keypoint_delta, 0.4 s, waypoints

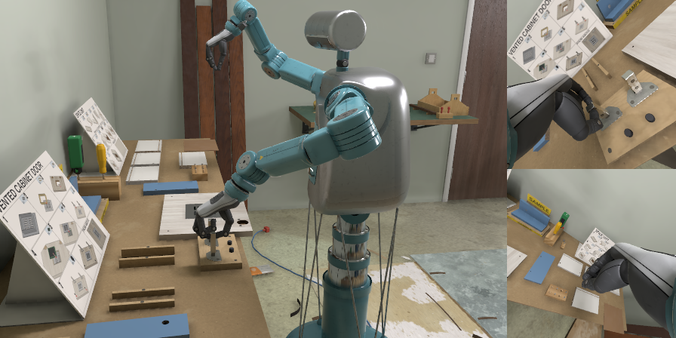R -135 157 1812, 0 100 0, -100 0 9, 0, tips 15 40 125, 21 51 125, 4 51 126. L -101 536 1131, 0 100 0, 99 0 15, 2, tips 18 -33 107, 18 -57 109, 6 -45 63. Base. Camera 602, 0 29 96, 100 -1 0

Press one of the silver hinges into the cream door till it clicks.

R483551455505499504496499497t501506497i500495498m500498499 L500465502496499497504499501t502482489i504518488m500500500 B500500500
